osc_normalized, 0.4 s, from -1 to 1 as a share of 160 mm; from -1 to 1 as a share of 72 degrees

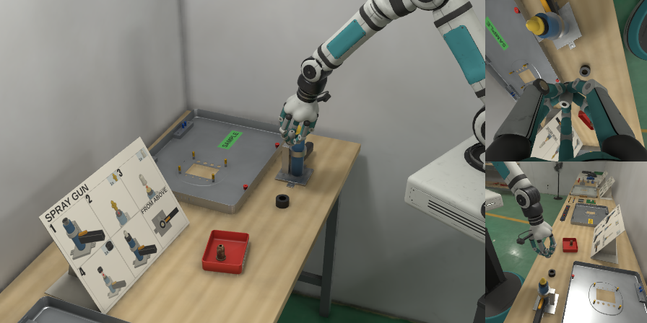R 634 103 225, 28 5 -96, -54 84 -11, 16, tips 0 -14 146, 15 -5 146, 10 14 146, -9 14 146, -14 -5 146. Camera -486 1318 1191, 62 -57 -54, -67 -74 -1

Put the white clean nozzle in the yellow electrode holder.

[0.300, -0.474, 0.077, -0.005, 0.056, -0.103, 0.98, 0.000, 0.000, 0.000, 0.000, 0.000, 0.000, 0.000, 0.000, 0.000, 0.000, 0.000, 0.000, 0.000, 0.000, 0.000]
